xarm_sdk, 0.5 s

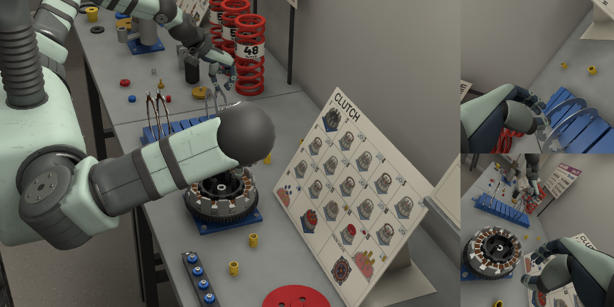R 453 51 193, -2 19 -98, 63 77 13, 30, tips 13 18 104, 20 60 105, 5 61 105, -8 34 56. L 542 461 156, 0 1 -100, -100 1 0, 12, tips 13 -27 105, 20 -52 105, 5 -51 105, -8 -34 55. Base. Camera 52 -1069 1054, 26 78 -57, 95 -32 -1
right.set_servo_cartesian([453.2, 51.3, 193.0, 172.5, -7.8, 141.7])
right.set_gripper_position(311)
right.move_thumb(12.7, 18.2, 104.3)
right.move_index(19.6, 60.1, 105.1)
right.move_middle(5.1, 60.6, 105.0)
right.move_ring(-8.3, 33.9, 55.9)
left.set_servo_cartesian([542.2, 461.1, 155.8, -180.0, 0.4, -90.4])
left.set_gripper_position(130)
left.move_thumb(13.1, -26.6, 104.9)
left.move_index(20.2, -51.6, 105.2)
left.move_middle(5.2, -51.5, 104.9)
left.move_ring(-8.4, -33.8, 55.3)
base.move(0.0, 0.0, 0.0)

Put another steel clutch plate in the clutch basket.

right.set_servo_cartesian([453.2, 51.4, 192.9, 172.5, -7.8, 141.7])
right.move_thumb(12.8, 18.4, 104.2)
right.move_index(19.6, 60.1, 105.0)
right.move_middle(5.1, 60.6, 104.8)
right.move_ring(-8.4, 34.7, 55.4)
left.set_servo_cartesian([542.2, 461.4, 143.5, -179.9, 0.4, -90.4])
left.set_gripper_position(0)
left.move_thumb(12.1, -33.5, 104.1)
left.move_index(20.3, -43.9, 105.4)
left.move_middle(5.2, -44.9, 105.0)
left.move_ring(-8.4, -33.8, 55.4)
